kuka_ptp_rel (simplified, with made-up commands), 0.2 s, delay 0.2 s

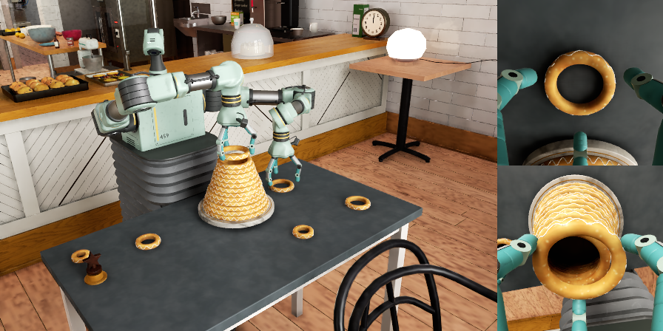R joints 116 9 -93 92 -100 111 0, 437 27 231, 0 -1 -100, -68 -74 0, 97, tips 0 -58 147, 50 28 147, -48 26 147. L joints 83 60 -84 127 -130 113 67, 389 274 44, 0 0 -100, 80 60 0, 104, tips 0 60 147, 51 -30 147, -52 -30 147. Torso joints 270. Base. Camera 1534 -763 759, -73 56 -40, 62 78 -3

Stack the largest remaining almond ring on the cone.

R: PTP_REL {A1 -0.45, A2 -0.05, A3 -0.12, A4 0.43, A5 -0.25, A6 -0.46, A7 0.63}
R: GRIP(82.6)
L: PTP_REL {A1 0.00, A2 0.02, A3 0.01, A4 0.05, A5 0.00, A6 0.00, A7 0.03}
L: GRIP(104.3)
